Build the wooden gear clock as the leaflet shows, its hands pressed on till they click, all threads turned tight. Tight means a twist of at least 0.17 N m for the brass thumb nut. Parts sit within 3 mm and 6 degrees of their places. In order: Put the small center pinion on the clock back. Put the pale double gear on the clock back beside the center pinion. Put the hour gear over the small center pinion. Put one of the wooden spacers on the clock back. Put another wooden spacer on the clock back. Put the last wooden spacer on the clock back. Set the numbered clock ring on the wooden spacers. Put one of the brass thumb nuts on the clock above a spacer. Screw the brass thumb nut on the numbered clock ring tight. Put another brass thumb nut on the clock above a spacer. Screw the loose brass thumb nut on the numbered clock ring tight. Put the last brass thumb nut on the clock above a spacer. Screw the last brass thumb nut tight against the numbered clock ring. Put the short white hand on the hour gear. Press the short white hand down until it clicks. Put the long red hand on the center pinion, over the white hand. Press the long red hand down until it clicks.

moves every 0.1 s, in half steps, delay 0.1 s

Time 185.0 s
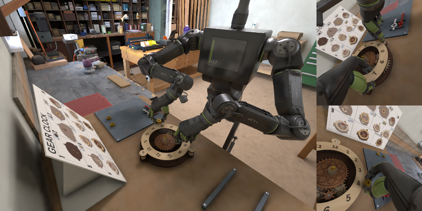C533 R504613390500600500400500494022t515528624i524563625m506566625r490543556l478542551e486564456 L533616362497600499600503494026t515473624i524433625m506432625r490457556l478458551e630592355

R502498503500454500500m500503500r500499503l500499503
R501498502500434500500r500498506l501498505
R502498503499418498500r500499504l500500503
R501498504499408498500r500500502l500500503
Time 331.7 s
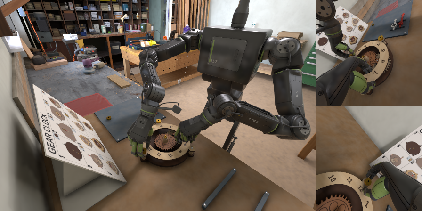C533 R488613345499600501465500406032t515523624i524570625m507570625r490540566l479539560e489552444 L533616362497600499600503494026t516473624i524433625m506432625r490457556l478458551e630592356

R500496500499430498500t500502500m500499500
R502496499497430500500t500508499i500497500m500497499r500501499l500500499
R501498502498432501500t500504500m500496500r500500501l500499500 Lt501484495i499508498m500508497
R501498502500438500500t500503500i500496500m500496500l500500501
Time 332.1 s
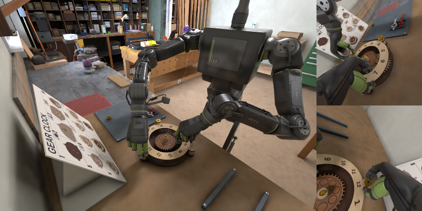C533 R488613345500600500515500401026t515528624i524569625m507568624r490540565l479539559e491555442 L533616362497600499600503494026t516473624i524433625m506432625r490457556l478458551e630592356

R503496500500448500500t500502501i500496501m500496501l500500501
R504496502498468501500i500496500m500496500
R502498503498486501500t500498500i500495500m500495500
R501498504500498500500i500494500m500499500
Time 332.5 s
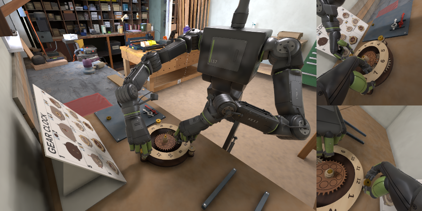C533 R488613345500600500545500410020t515529625i524564625m507564625r490540566l479539560e495556437 L533616362497600499600503494026t515473624i524433625m506432625r490457556l478458551e630592356

Rt500504499i500499500l500500499
R501498504500502500500t501512497i499497498m500496498r500501498l500500498
Rt501517496i499495497m499493497r500500497l501500497
Rt501513497m499494498r500500497
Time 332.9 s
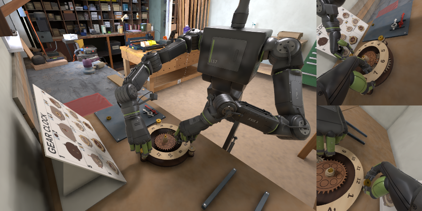C533 R488613345500600500544500410018t515530624i524562625m507563625r490540565l479539559e495556437 L533616362497600499600503494026t515473624i524433625m506432625r490457556l478458551e630592356

Rr500500497l501501497
R501498502500506500500t500511497m500494498r500500497
R501498502500524500500r500500497l500500498
R500498503501544502500r500500497l500500498e477490527
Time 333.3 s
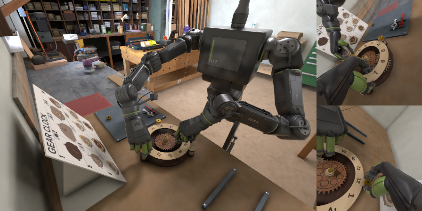C533 R488613345500600500541500409017t515530624i524562625m506563625r491540561l479540555e493556439 L533616362497600499600503494026t515473624i524433625m506432625r490457556l478458551e630592356

R501498504500558500500
R501498504500566500500t502511497i499495499r500501497l500501498
R502498503500570500500
R502498503500572500500
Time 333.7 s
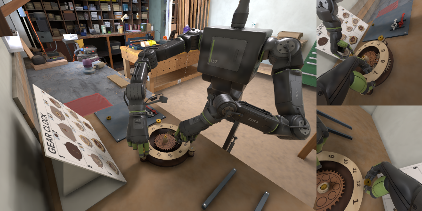C533 R488613345500600500499500400017t514531624i524562625m506563625r491541558l479540553e488552444 L533616362497600499600503494026t515473624i523433625m506432625r490457556l478458551e630592356

R501498502500574500500t502512497i499494498r499501499l500501499
R501500502500582500500t502511497r499501499
R501500502500594500500t502513496m500493497l500501499
R501498502500602500500t502515496i498494498r500501499
